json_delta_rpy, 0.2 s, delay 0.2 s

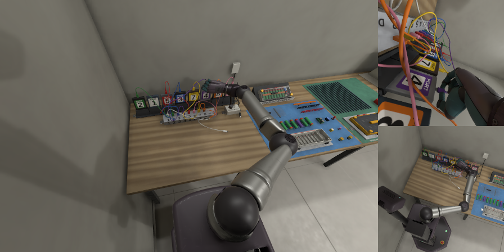R 759 -115 171, 94 26 -24, -22 96 16, 0, tips 15 38 105, 18 58 107, 7 45 63, -10 43 56, -22 42 51. Base. Camera 15 137 759, 60 -12 -79, -19 -98 0

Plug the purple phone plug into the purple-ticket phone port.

{"arm": {"position": {"x": 0.4, "y": 0.0, "z": -0.3}, "rotation": {"roll": -0.2, "pitch": 0.2, "yaw": -1.2}}}
